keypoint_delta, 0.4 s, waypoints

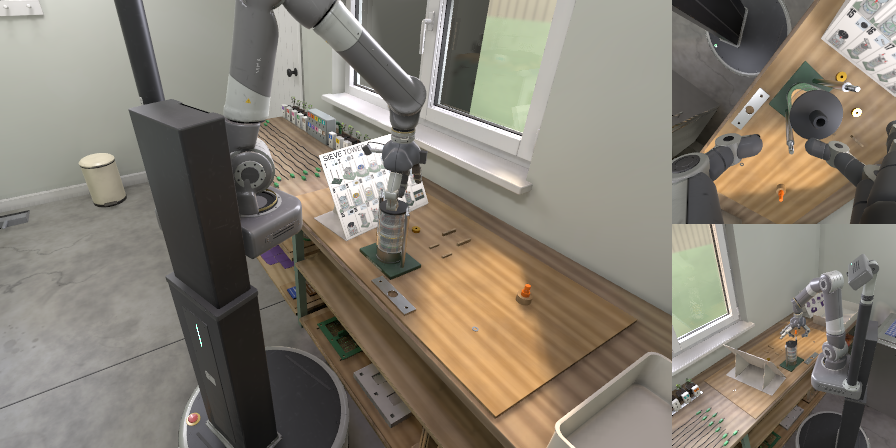R 168 526 957, 1 100 0, 38 0 93, 50, tips 0 -38 160, 30 124 157, 0 36 163, -30 124 157. Base. Camera 780, 0 53 85, 100 0 0

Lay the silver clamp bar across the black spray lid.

R496527405460499523531500477t500499500i500500500m500501500r500500500 B500500500
